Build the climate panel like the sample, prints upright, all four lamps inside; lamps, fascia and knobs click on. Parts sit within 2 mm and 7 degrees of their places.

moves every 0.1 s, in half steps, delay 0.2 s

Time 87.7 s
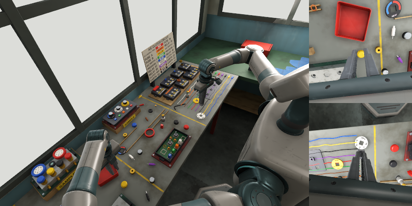C543 R560696454500600500424500434006e639634491 L436701348500600500559500581020e452617265

R387498373499488502500e310508473
R387496373499488502500e312502458
R389498372498486501500
R387500373498486501500
R387498373499488502500
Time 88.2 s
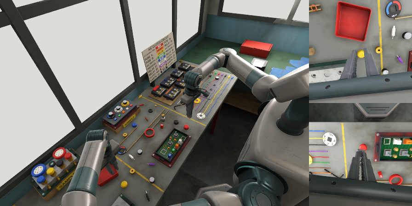C543 R537696428500600500431501428006e600635489 L436701348500600500559500581020e452617265

R387498373499488502500
R387498373501488502500
R390504374501486502500
R390516376501486502500
R403540391499488502500
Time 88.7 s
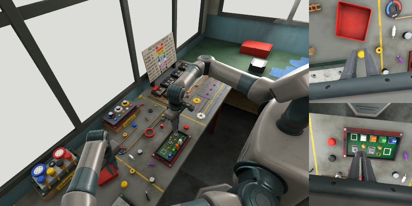C543 R513696403501600500437501422006e566636473 L436701347500600500559500581020e452617265

R425570418499490502500
R456584450499492502500
R479580477
R494560493499496502500
R502534499
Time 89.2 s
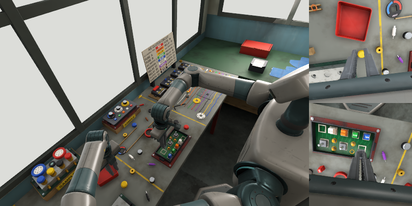C543 R497707384501600501443501418006e545641454 L436701347500600500559500581020e452617265

hold
R502502501
hold
hold
hold
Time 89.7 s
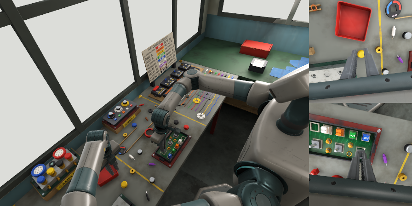C543 R496713384500600500445500417006e545646453 L436701347500600500559500581020e452617265

hold
R505498503
hold
R505500503
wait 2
R502498501
hold
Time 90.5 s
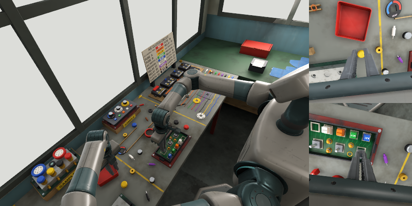C543 R496713384500600500444500417006e545647454 L436701347500600500559500581020e452617265

hold
R502502501501502502500
R502508499501504502500
R502512499
R502514499
R502512499
R502512501
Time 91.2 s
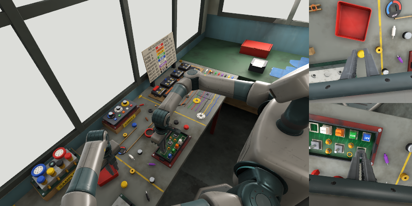C543 R496715384499600500443500418006e546647454 L436701347500600500559500581020e452617265

R502510501
R502508501
R502508501
hold
hold
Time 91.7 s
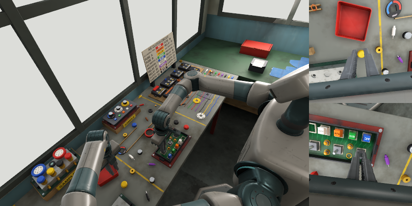C543 R496717384499600500443500418006e546649453 L436701347500600500559500581020e452617265

R502500501500500500518
hold
hold
hold
R502486501
R502464501
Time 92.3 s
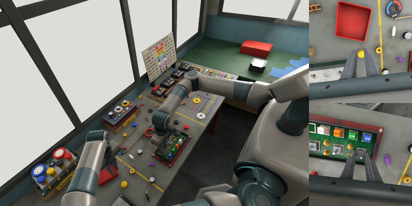C543 R496717384500600500443500418024e546649453 L436701347500600500559500581020e452617265

R501436516
R499410540
R496410576
R492428615
R488458643
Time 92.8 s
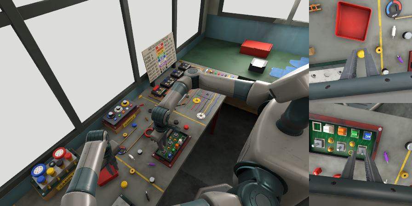C543 R496710386500600500443500418024e546644455 L436701347500600500559500581020e452617265

R487480660
R484490665
R485496667
R485496667
R485498667
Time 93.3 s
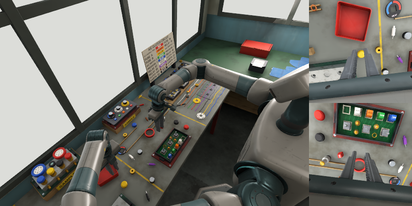C543 R493700413500600500443499418024e559638468 L436701348500600500559500581020e452617265

R485498667
R487498667
R487500667
R487500667
R487506658
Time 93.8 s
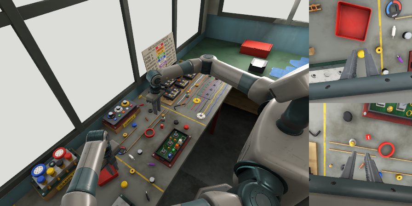C543 R490700447500600499443499418024e570637476 L436701347500600500559500581020e452617265

R486518644
R490530614
R494542577
R498538542
R501526516
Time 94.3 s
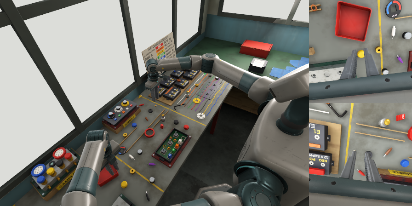C543 R487702478500600499443499418024e572637477 L436701348500600500559500581020e452617265

hold
R502502499
hold
hold
hold
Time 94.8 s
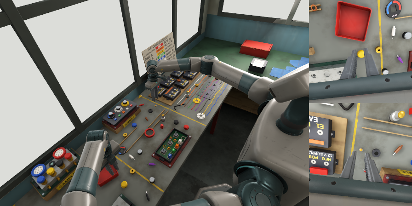C543 R486708483500600500443500418024e572639477 L436701348500600500559500581020e452617265

hold
R501498498
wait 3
R501512498
R502526499
R502548499
R502562499
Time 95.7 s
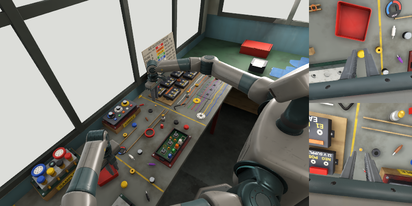C543 R486708483500600500443500418024e572639477 L436701348500600500559500581020e452617265

R500566500
R502560499
R502546499
R502532499
R501520498
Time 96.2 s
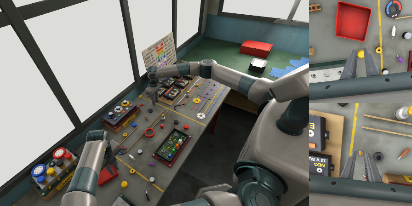C543 R486719483500600500443500418024e571645476 L436701348500600500559500581020e452617265

R502510499
R502504499
hold
hold
hold
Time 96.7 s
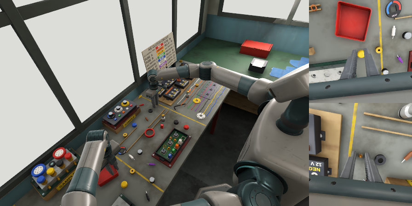C543 R485724483500600500443500418024e571648475 L436701348500600500559500581020e452617265

R504498499500500500476
hold
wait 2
R502494499
R502472499
R501444498
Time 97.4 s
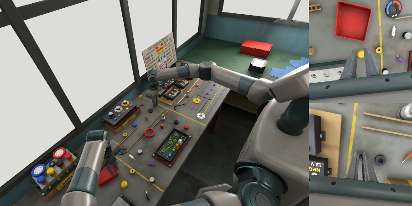C543 R486724483500600500443500418010e571648475 L436701348500600500559500581020e452617265

R504406493
R506380477
R511378440
R518394399
R525432359
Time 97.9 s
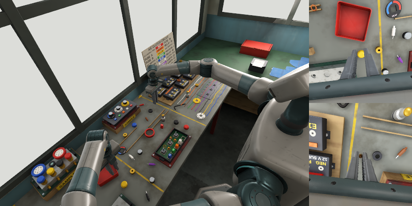C543 R486713482499600500443500418010e572642477 L436701348500600500559500581020e452617265

R527464338
R529488324e478494488
R530498320e467498481
R530500320498502499500e459502475
R530500320e448510465
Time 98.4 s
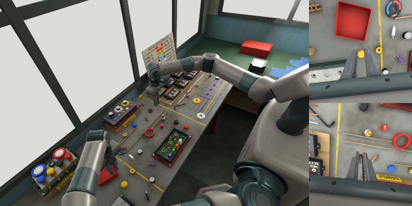C543 R489699456499600501443500418010e572635477 L436701347500600500559500581020e452617265

R530500320
R530502320
R531510322
R528524329
R525552359
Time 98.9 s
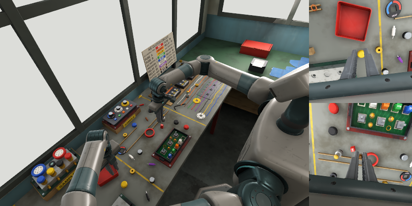C543 R495699420499600501442500418010e563636471 L436701347500600500559500581020e452617265

R518576399
R512584442
R507576475
R504548493
R504524499
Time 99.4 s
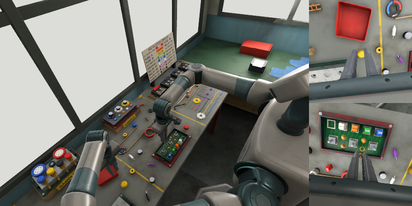C543 R499709394500600500442500418010e551643460 L436701347500600500559500581020e452617265

hold
hold
hold
hold
hold
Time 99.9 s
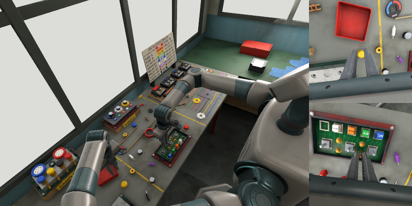C543 R499716393500600500442500418010e551648460 L436701347500600500559500581020e452617265

R502498501
R503498503
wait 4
R502504499
R502510499
R502516499
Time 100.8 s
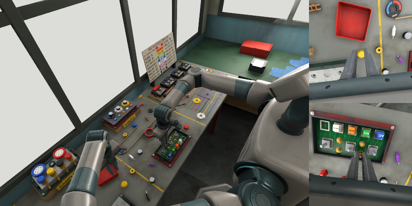C543 R499716393500600500442500418010e552648460 L436701347500600500559500581020e452617265

R502516501
R502514501
R502512501
R504512501
R504514499
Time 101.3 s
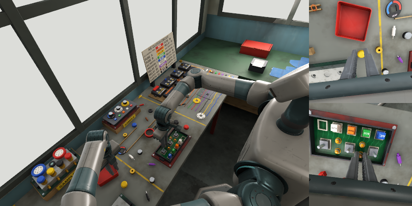C543 R499719393500600500442500418010e552649460 L436701347500600500559500581020e452617265

R504518501
R504524501
R504528501
R504532501
hold
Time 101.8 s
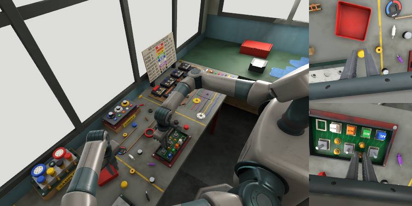C543 R499720393499600500442500418010e552650459 L436701347500600500559500581020e452617265

R504530501
R504520501
R504510501
R504500501
R504494501
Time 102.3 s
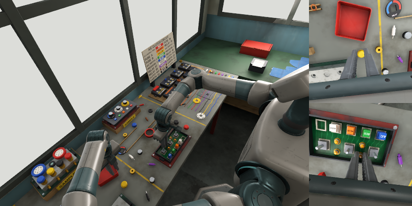C543 R499720393499600500442500418010e552650459 L436701347500600500559500581020e452617265

hold
hold
hold
hold
hold
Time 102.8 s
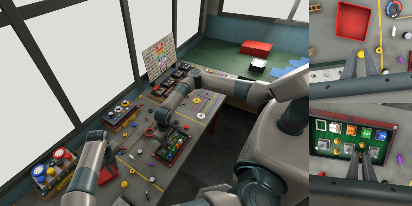C543 R499720393500600500442500418010e552650460 L436701347500600500559500581020e452617265

R504494501500500500510 L504498499500500500510
hold
R504494501
hold
R505482503 L512498513500506500500
R505458503 L524498532500512500500
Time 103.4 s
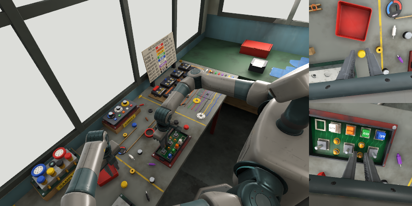C543 R498720392499600499442499418019e552650460 L436701347500600500559500581030e452617265

R509430510 L545498562500524500500
R524402526 L564498589501536502500
R548400557 L582496615501546502500
R579418589 L596496632501552502500e492494634
R601450616 L605496642500556500500e498494647
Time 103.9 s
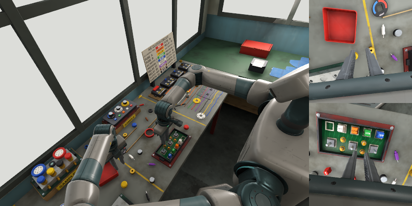C543 R500709395499600500442500418020e553645461 L443701357500600500570500572030e451617272

R614476631 L608498645500558500500e506494653
R618490636499502498500 L607496648500558500500
R618496636 L606498646500558500500
R618500636e676492573 L606498646500558500500
R618500636 L605498644502558499500
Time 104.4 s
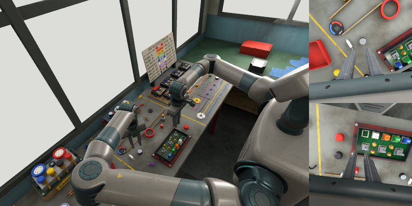C543 R520700419499600500442499419020e575638479 L463701386500600500592500540030e450615300

R620500636 L606498646502558499500
R619498634 L605500644502558499500
R617498634502502499500 L601506637502556499500e568520645
R617498634 L591516623502552501500e570524629
R611498628 L573528597502542501500e562526605
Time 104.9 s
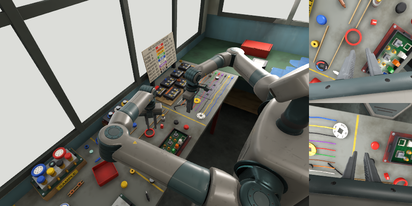C543 R544700446499600499442499419020e612637491 L484701415500600499600500500030e459617332

R602498618 L548540565502528501500
R585496598 L525538534502516499500
R566496576 L510526514
R544496550
R524498526 L499502498
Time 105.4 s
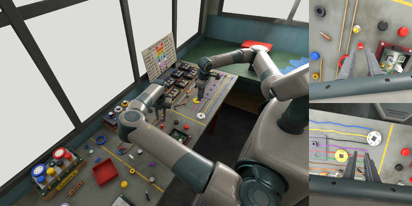C543 R565701471499600499441499419020e646635490 L496707432500600499597500476030e470622352

hold
hold
hold
hold
hold
hold
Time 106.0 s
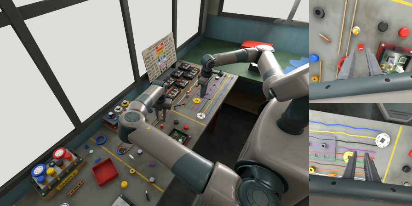C543 R569701476500600500441500419020e653635489 L496708432500600500597500476030e471623352

R501498496
R498498492 L498498494
hold
L498498494
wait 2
R501496498 L501522498
L501544496500498500500
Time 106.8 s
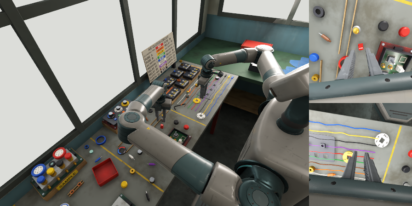C543 R568701476500600500441500419020e653635489 L496708432500600500597500476030e470623352

L503562495
L503560495
L503546497
L501532498
L501518498
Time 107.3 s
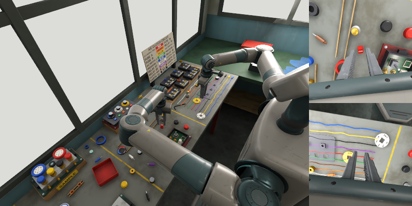C543 R568700476500600500441500419020e653635489 L496717432500600500597500476030e471628353

L501510498
hold
hold
hold
hold
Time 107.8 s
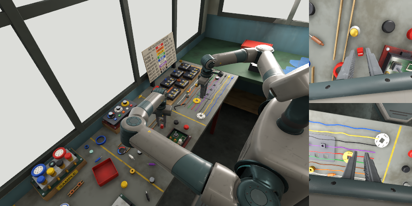C543 R569700476500600500441500419020e653635489 L496721432500600500597500476030e471631353

R501498498500500500512 L501498496500498500470
hold
hold
hold
R503498503500506500500 L499486498500502500500
R507498517500516500500 L499466498500504500500
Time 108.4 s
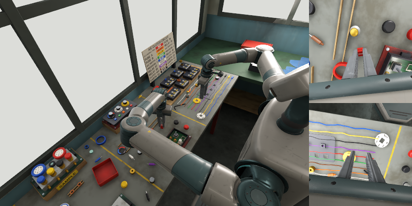C543 R569700476500600500441500419032e653635489 L496721432500600500597500477014e471631353

R515498535500532500500 L501444498502516501500
R522498554500546500500 L501430498502534501500
R529496571500560500500 L504422493500554500500
R533496582502570499500 L509418489500568500500
R534496588502574499500 L522418481498576501500
